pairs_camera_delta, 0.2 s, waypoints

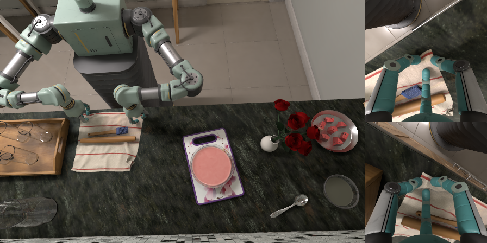R -515 -27 1074, 4 35 93, 100 -4 -3, 20, tips 0 -17 147, 16 9 146, -15 9 147. L -228 -23 1061, 4 35 93, 100 -4 -3, 23, tips 0 19 146, 17 -10 147, -18 -10 147. Base. Camera 1899, -4 -35 -93

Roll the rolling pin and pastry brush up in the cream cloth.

R: position x=+0 y=+0 z=+1 rotation rx=+0.1 ry=-0.1 rz=+0.0 grip=-9 thumb thumb_x=+0 thumb_y=+5 thumb_z=+0 index index_x=-4 index_y=-2 index_z=+0 middle middle_x=+5 middle_y=-3 middle_z=+0 | L: position x=+1 y=+0 z=+1 rotation rx=+0.1 ry=+0.0 rz=+0.0 grip=-9 thumb thumb_x=+0 thumb_y=-4 thumb_z=+0 index index_x=-4 index_y=+2 index_z=+0 middle middle_x=+4 middle_y=+2 middle_z=+0 | base forward=+0 left=+0 turn_left=+0.0
